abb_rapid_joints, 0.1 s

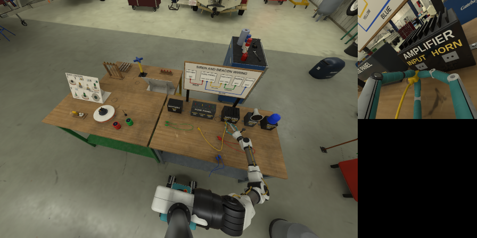R joints 26 44 -28 73 117 -24 85, 764 -335 56, 84 47 -25, -1 -45 -89, 8, tips 0 -12 199, 6 4 198, -10 7 199. Torso joints 512. Base. Camera 44 4 1123, 52 13 -84, 22 -97 -1
MoveAbsJ [25.6,44.2,-28.3,72.9,117.3,-23.5,85.2], vmax, fine, tool0;
g_MoveTo 7.8;
Set_thumb [0.0,-11.7,198.6];
Set_index [5.9,3.8,197.7];
Set_middle [-10.4,6.6,199.0];
Set_torso [511.9];
Set_base [0.0,0.0,0.0];

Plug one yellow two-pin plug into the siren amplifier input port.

MoveAbsJ [26.5,42.6,-27.2,69.9,117.5,-25.2,83.7], vmax, fine, tool0;
g_MoveTo 11.5;
Set_thumb [0.0,7.2,191.6];
Set_index [-10.1,-5.2,190.7];
Set_middle [11.6,-13.4,186.9];
Set_base [0.1,0.1,0.0];
